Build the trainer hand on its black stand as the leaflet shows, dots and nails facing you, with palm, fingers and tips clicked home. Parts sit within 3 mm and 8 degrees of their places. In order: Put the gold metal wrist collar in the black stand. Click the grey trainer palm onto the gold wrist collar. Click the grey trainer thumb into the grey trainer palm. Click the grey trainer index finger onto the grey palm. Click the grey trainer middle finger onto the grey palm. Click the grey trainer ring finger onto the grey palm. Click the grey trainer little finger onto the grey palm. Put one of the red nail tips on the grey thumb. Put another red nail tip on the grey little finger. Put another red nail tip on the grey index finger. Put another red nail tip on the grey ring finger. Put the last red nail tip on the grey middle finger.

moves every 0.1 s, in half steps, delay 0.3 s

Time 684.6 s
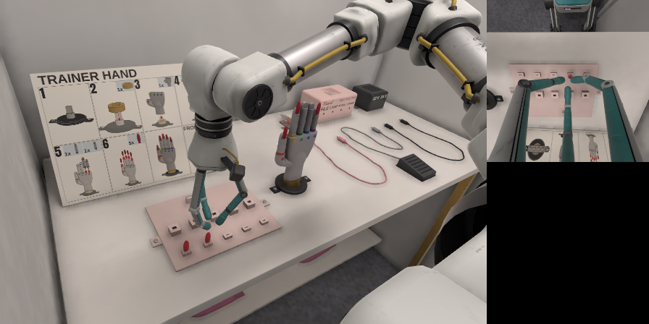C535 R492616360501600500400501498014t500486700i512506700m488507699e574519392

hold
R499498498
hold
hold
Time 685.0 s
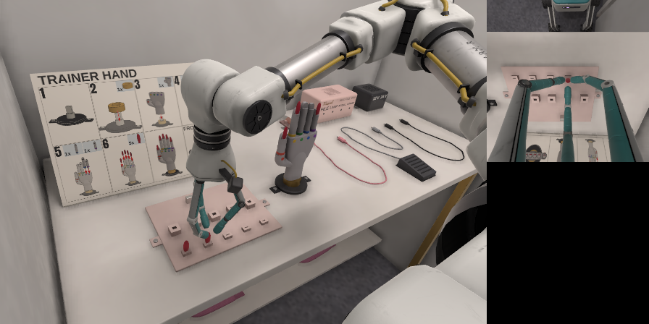C535 R492619360500600500400500498014t500486700i512506700m488507699e573520393

hold
R499504498
R497512500
R499520498
R498522497t500503500i497499500m502499500
R499518496t500505500i495497500m504498500
R499512498t500505500i495497500
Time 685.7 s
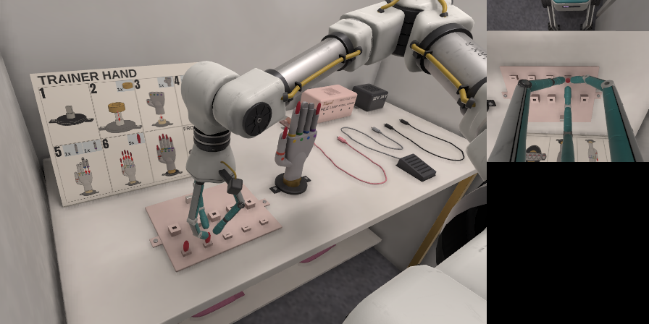C535 R492620360500600500400500498014t500486700i512506700m488507699e573521393

R499506498t500505500i495497500m504498500
Rt500505500i495497500m504498500
Rt500502500i499499500m500499500
Rt500506497i491495496m508495497
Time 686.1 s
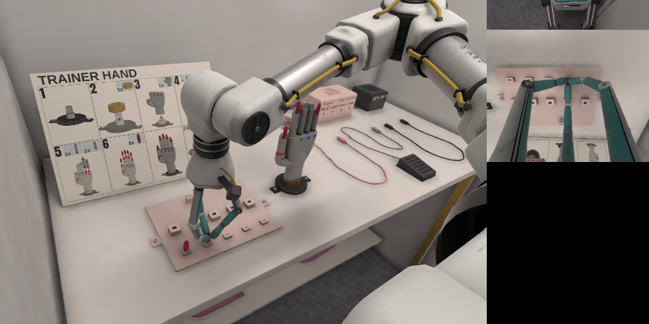C535 R492623360500600500400500498004t500492700i507504700m492505699e572523393

Rt500512494i484491491m516491492
Rt500516493i479488489m521488490
hold
hold
Rt500512495i484491492m516490492
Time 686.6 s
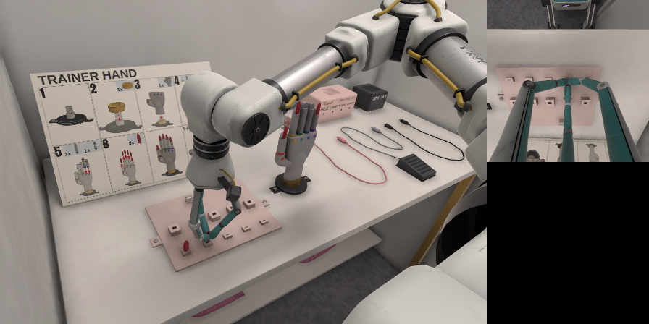C535 R492624360500600500400500498000t500494699i504502699m493504699e572523393

Rt500510496i487493494m513492494
hold
Ri486492493
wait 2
R500488497
R500478497
R500462497
R506446501e518472494
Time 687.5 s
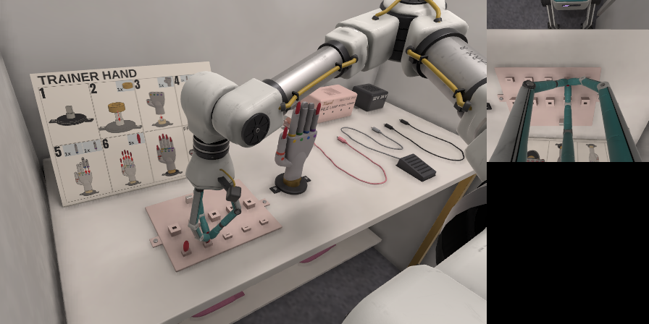C535 R492624360500600500400500498000t500495699i504502699m493504699e572523393

R523430515e544462493
R545416532500498500500
R567412545
R581412555
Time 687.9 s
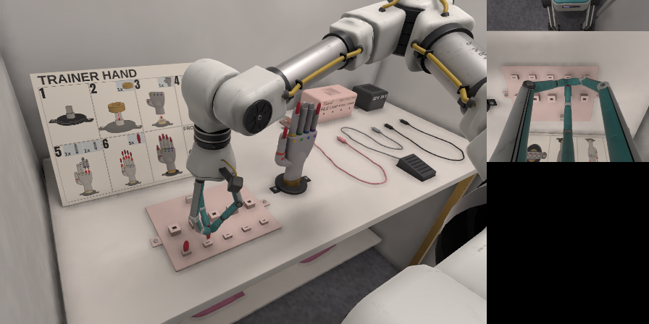C535 R492618360500600500400500498000t500495699i504502699m493504699e574521393

R588416560
R590416560e620480475
R592416562
R590416563t500511496i485492493m514492494
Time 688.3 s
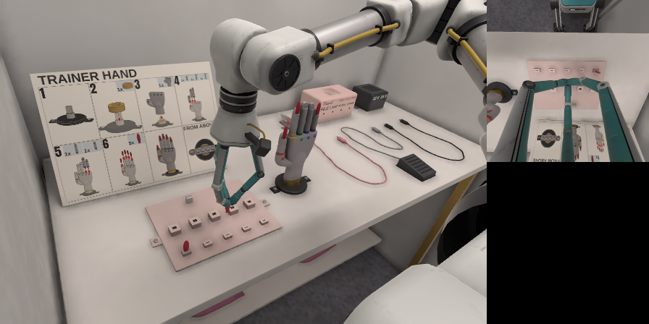C535 R503604368499600500400499497000t500495699i504502699m494504699e588515391

R587418566
R586418568500498497500t500512495i483490492m516490492
R581418572t500514494i481489490m518489491
R579418576t500515494i480489490m519489491e569502470
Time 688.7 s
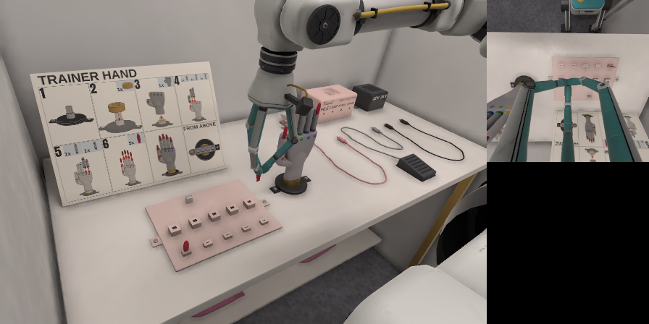C535 R517591379499600500400499497000t500495699i504502699m494504699e607513387

R574418582
R570422587t500512495i483490492m516491493
R562426593t500509497i486492494m513492495
R553432595t500511496i484491493m515491494
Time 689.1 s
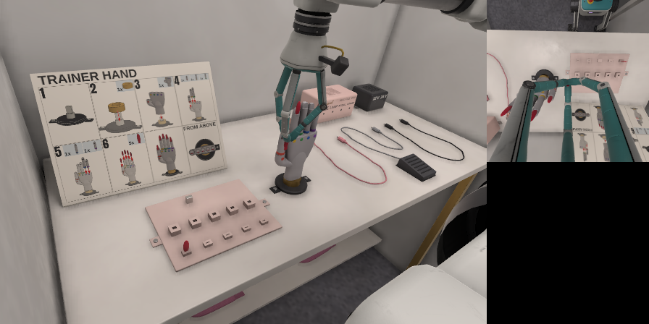C535 R531578391499600500400499496000t500495698i504502699m494504699e621513382

R546450588t500513495i482490491m517490492
R538470576t500511496i484491493m515491493
R528494563t500513495i482490491m517490492e503506500
R522512551t500510496i486492493m513492494
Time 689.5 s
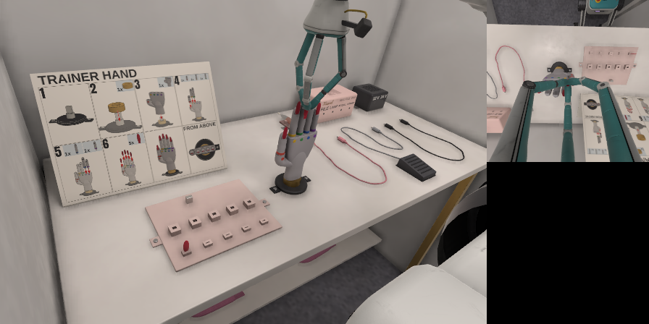C535 R541566406499600500400499496000t500495698i504502699m494504699e626514379

R513514532
R507510517
Ri486492494
hold
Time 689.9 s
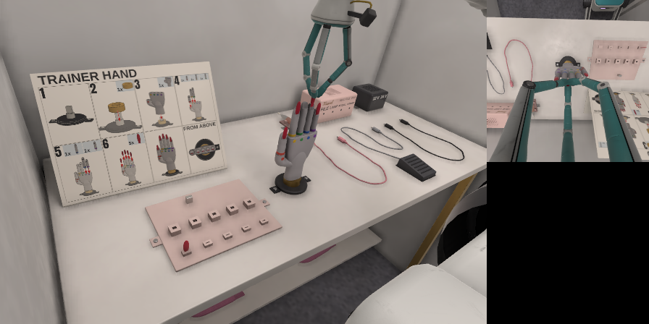C535 R546566417500600499400500496000t500495698i504502699m493504699e627514379

hold
R499498496
hold
hold
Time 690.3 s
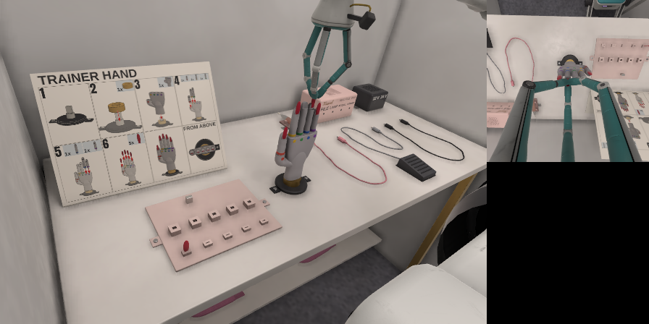C535 R546567419500600500400500496000t500495698i504502699m493504699e627515380

R499498496504502502500
R499500496506506505500
R499502496
R500502497
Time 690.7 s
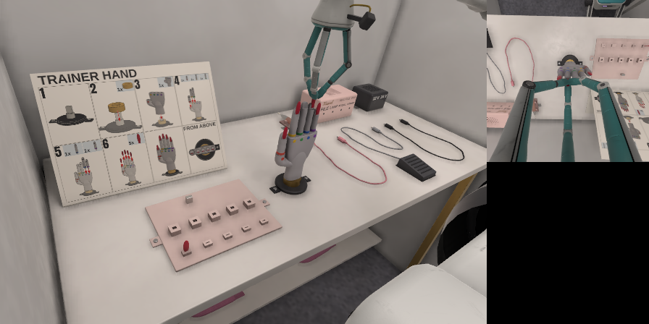C535 R546567418500600500400500496000t500495698i504502699m493504699e627515380

R499504498
R499506498
R499506496
R499510496t500511496i485491493m514492494
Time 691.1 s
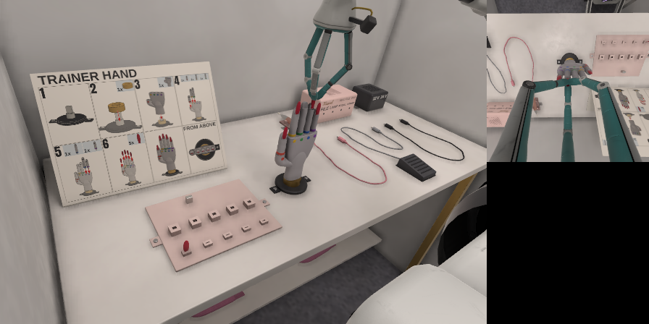C535 R546568418498600503400498498000t500495698i504502699m493504699e629516379

R500514497t500512495i483490491m516490492
R500516497t500514494i481489490m518489491
R500518497t500515494i480489490m519489491
R500520497
